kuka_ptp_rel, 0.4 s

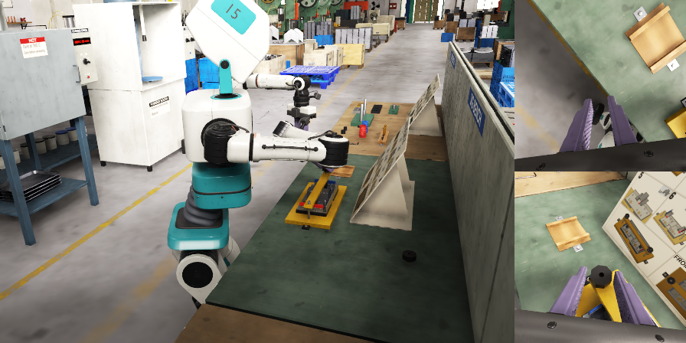R joints 85 6 -96 118 -146 84 89, 428 123 97, 66 35 -67, 48 -88 0, 46. L joints 128 76 -122 116 -80 91 -107, 377 372 117, 0 0 -100, 58 -81 0, 26. Torso joints 344. Base. Camera 82 -1355 668, 5 93 -36, 100 -7 -3

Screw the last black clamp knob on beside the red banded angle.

R: PTP_REL {A1 1.99, A2 0.32, A3 3.04, A4 0.80, A5 3.39, A6 1.38, A7 -1.36}
